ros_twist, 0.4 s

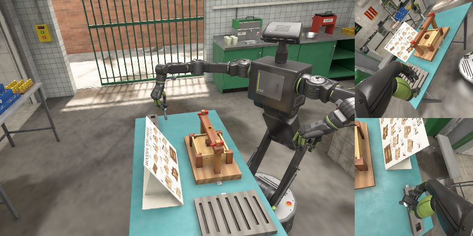R 516 -466 236, -33 -10 -94, 91 23 -34, 16, tips 15 32 124, 24 62 126, 6 63 125, -10 42 56, -22 42 51. L 403 380 310, 1 0 -100, -50 87 0, 19, tips 15 -30 125, 24 -64 126, 6 -64 125, -10 -41 66, -22 -39 59. Base. Camera 1234 694 903, -50 -71 -49, -80 60 -6

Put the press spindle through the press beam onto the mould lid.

right_twist: {linear: {x: -0.028, y: 0.174, z: 0.064}, angular: {x: 0.01, y: 0.01, z: 1.10}}
right_gripper: {position: 0.001}
right_thumb: {thumb_x: 0.000, thumb_y: 0.000, thumb_z: 0.000}
right_index: {index_x: 0.000, index_y: 0.000, index_z: 0.000}
right_middle: {middle_x: 0.000, middle_y: 0.000, middle_z: 0.000}
right_ring: {ring_x: 0.000, ring_y: 0.000, ring_z: 0.000}
right_little: {little_x: 0.000, little_y: 0.000, little_z: 0.000}
left_twist: {linear: {x: 0.001, y: 0.001, z: -0.001}, angular: {x: 0.00, y: 0.00, z: 0.00}}
left_gripper: {position: 0.019}
left_thumb: {thumb_x: 0.000, thumb_y: 0.000, thumb_z: 0.000}
left_index: {index_x: 0.000, index_y: 0.000, index_z: 0.000}
left_middle: {middle_x: 0.000, middle_y: 0.000, middle_z: 0.000}
left_ring: {ring_x: 0.000, ring_y: 0.000, ring_z: 0.000}
left_little: {little_x: 0.000, little_y: 0.000, little_z: 0.000}
cmd_vel: {linear: {x: 0.000, y: 0.000}, angular: {z: 0.000}}
